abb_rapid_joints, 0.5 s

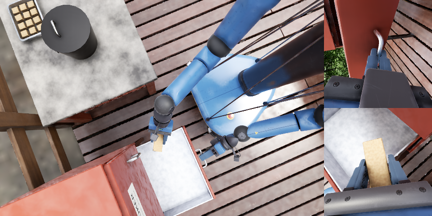R joints -24 11 90 22 -68 145, 544 76 96, 35 53 -77, 84 -55 0, 44. L joints -7 -32 95 -83 -19 -4, 381 249 -13, 86 21 -46, -47 0 -88, 8. Torso joints 489. Camera 500 16 1030, -3 -7 -100, -92 40 0
T_ROB_R: MoveAbsJ [-24.1,10.8,90.3,21.9,-67.9,145.2], vmax, fine, tool0;
T_ROB_R: g_MoveTo 43.5;
T_ROB_L: MoveAbsJ [-7.2,-31.7,95.1,-83.2,-18.6,-3.6], vmax, fine, tool0;
T_ROB_L: g_MoveTo 7.7;
Set_torso [488.9];

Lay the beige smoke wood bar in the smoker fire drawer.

T_ROB_R: MoveAbsJ [-37.8,16.6,82.3,10.7,-60.5,163.8], vmax, fine, tool0;
T_ROB_R: g_MoveTo 34.0;
T_ROB_L: MoveAbsJ [-7.0,-31.8,95.2,-83.0,-18.2,-4.0], vmax, fine, tool0;
T_ROB_L: g_MoveTo 0.3;
